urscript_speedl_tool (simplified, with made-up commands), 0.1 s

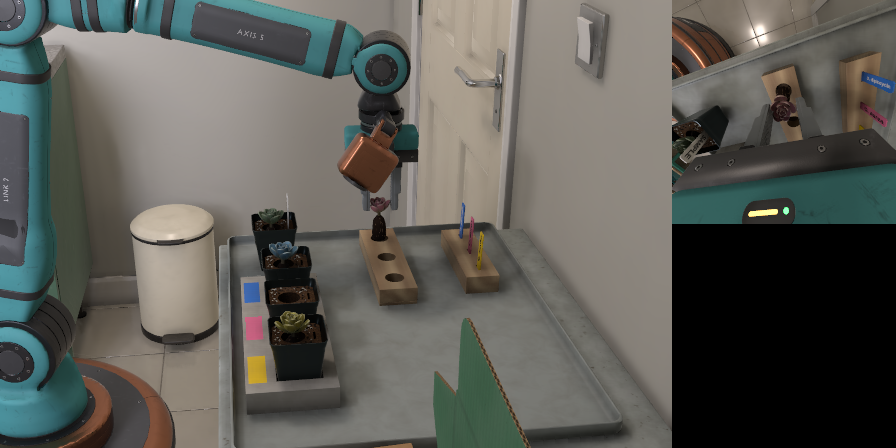R 66 556 1330, 0 100 0, 100 0 4, 33. Camera 651, 0 41 91, 100 1 0

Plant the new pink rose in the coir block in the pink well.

speedl(in_tool([-0.121, -0.064, -0.159, 0.00, 0.00, 0.00]), a=5)
rq_move(180)
